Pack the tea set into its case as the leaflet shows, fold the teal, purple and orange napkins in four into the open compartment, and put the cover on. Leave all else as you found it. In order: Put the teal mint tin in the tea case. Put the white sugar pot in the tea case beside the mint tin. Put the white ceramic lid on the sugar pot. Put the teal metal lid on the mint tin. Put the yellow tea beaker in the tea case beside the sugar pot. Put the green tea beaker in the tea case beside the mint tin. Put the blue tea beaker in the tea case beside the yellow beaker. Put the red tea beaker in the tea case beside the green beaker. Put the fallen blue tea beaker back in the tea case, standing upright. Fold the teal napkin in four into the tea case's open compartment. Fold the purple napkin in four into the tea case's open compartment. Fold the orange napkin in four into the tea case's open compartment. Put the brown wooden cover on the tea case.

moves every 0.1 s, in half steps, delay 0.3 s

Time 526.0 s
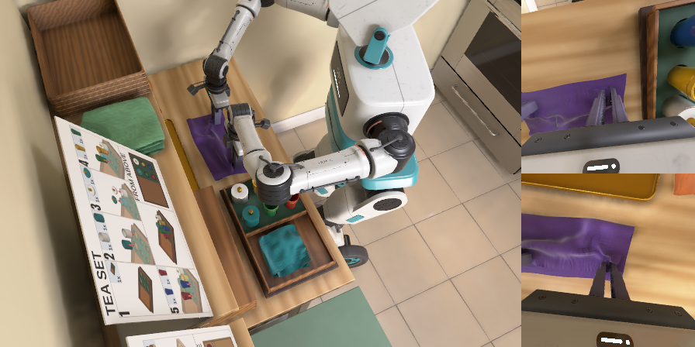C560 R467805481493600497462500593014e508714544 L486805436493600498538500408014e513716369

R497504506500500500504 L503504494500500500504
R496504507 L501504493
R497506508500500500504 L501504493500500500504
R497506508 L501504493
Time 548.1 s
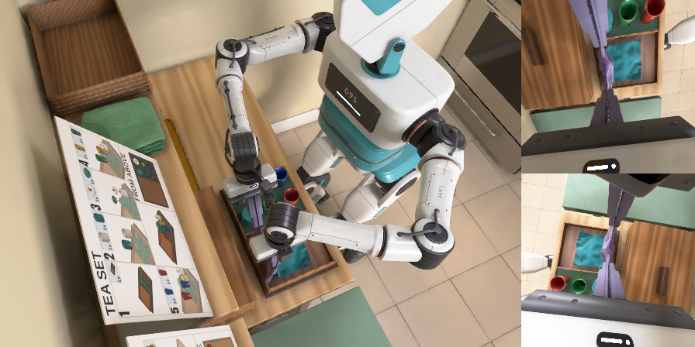C560 R504763363513594469409500459003e485704458 L516764337500600500591500541003e590699326

R507520504e499498504 L506518503
R511516506e497500506 L510516504500502500500
R513514507499502501500e496502507 L514514506
R518512507e496504507 L520512509500500503500
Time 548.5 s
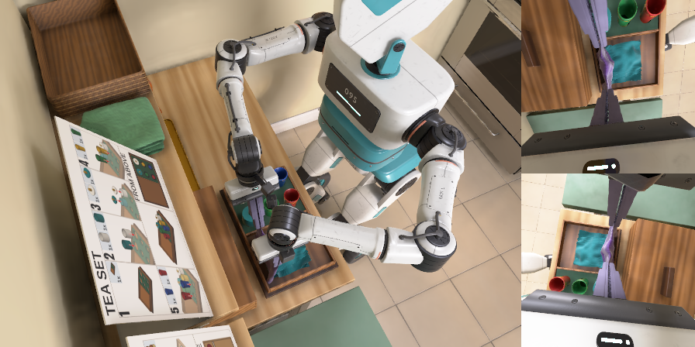C560 R506767363513594469409500460003e485705459 L517767338499600500591500541003e592701325

R521510510500500503500 L521510510
R525508512499500504500 L524508510499500504500
R525508512499502504500 L525508512
R521506510 L521506510499500501500
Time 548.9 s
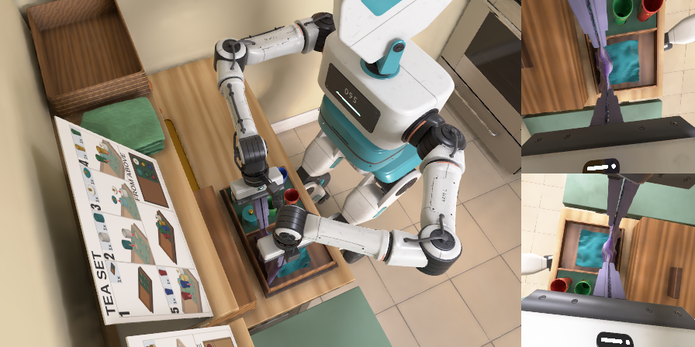C560 R509769365512594468408499460003e484705460 L520770339498600500592502540003e595702324

R515504507 L517506509499500501500
R511504506499500501500 L513504504
R508502503 L508502503
hold
